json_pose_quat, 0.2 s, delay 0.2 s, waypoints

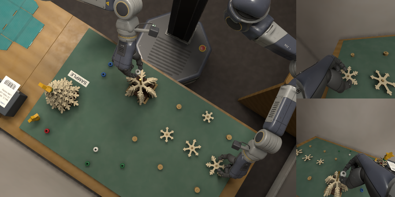R 413 -33 253, 9 41 -91, 99 -12 5, 8, tips 17 29 125, 16 60 126, 6 44 69, -10 41 61, -21 40 55. L 578 416 72, 14 -40 -90, -95 -31 -1, 18, tips 15 -23 124, 15 -70 125, 6 -43 74, -10 -40 66, -21 -39 60. Base. Camera 582 96 1173, -11 -5 -99, -44 90 0
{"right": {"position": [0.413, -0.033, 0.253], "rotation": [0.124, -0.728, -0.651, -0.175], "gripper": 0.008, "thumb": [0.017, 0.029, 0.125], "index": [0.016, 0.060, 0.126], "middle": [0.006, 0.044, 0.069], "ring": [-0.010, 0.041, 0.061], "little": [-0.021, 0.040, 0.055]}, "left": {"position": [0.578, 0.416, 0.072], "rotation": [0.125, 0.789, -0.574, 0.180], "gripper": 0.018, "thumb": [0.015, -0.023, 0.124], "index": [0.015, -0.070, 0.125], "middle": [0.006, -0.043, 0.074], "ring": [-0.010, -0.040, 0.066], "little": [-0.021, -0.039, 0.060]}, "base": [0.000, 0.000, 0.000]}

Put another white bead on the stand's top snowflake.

{"right": {"position": [0.414, -0.034, 0.253], "rotation": [0.124, -0.731, -0.647, -0.176], "gripper": 0.000, "thumb": [0.017, 0.035, 0.124], "index": [0.016, 0.055, 0.125], "ring": [-0.010, 0.041, 0.060]}, "left": {"position": [0.579, 0.414, 0.072], "index": [0.014, -0.070, 0.125], "middle": [0.006, -0.044, 0.074], "little": [-0.021, -0.039, 0.059]}, "base": [-0.001, 0.000, 0.000]}
